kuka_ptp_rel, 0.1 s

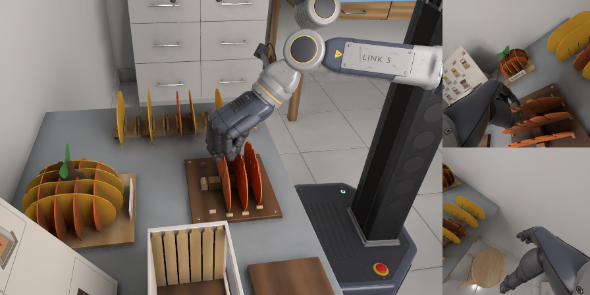R joints -47 41 46 110 -28 -98 -16, 501 -137 252, 0 0 -100, 100 0 0, 96, tips 15 -12 123, 21 106 124, 4 106 125, -13 107 122, -28 104 102. L joints 90 49 -107 106 17 -57 46, 464 326 91, 7 2 -100, -97 -24 -8, 3, tips 15 -34 124, 16 -59 126, 7 -45 71, -10 -41 63, -21 -39 58. Torso joints 617. Base. Camera 530 898 539, -8 -80 -60, -100 8 3

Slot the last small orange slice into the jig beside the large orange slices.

L: PTP_REL {A1 -1.94, A2 0.65, A3 2.17, A4 1.62, A5 1.02, A6 -2.95, A7 0.48}
L: GRIP(2.8)
